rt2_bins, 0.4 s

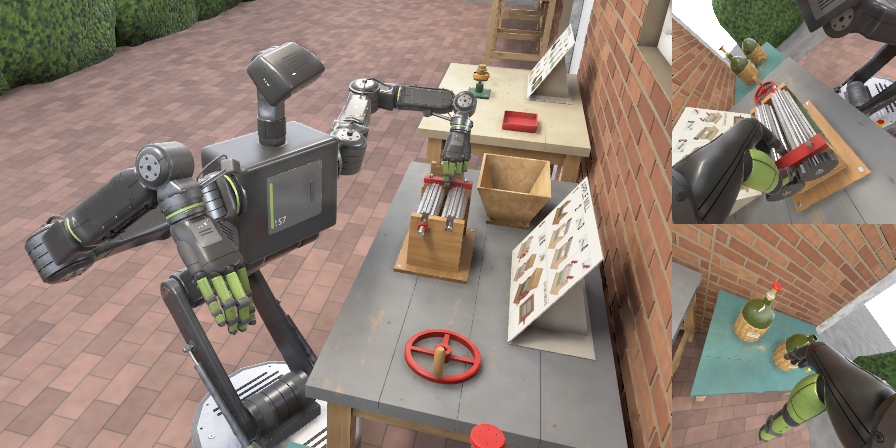R 401 -400 368, 0 0 -100, 100 0 0, 96, tips 15 -12 123, 21 106 124, 4 106 125, -13 107 122, -28 104 102. L 135 549 181, 1 0 -100, -49 87 -1, 5, tips 15 -33 124, 15 -61 125, 7 -45 63, -10 -43 56, -22 -41 51. Base. Camera 1046 -801 925, -62 61 -49, 69 72 2

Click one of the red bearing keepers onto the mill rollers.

0 128 127 128 128 128 128 0 128 128 128 128 128 128 128 128 128 128 128 128 128 128 128 129 128 121 127 129 129 255 128 128 128 128 128 128 128 128 128 128 128 128 128 128 128 128 128 128
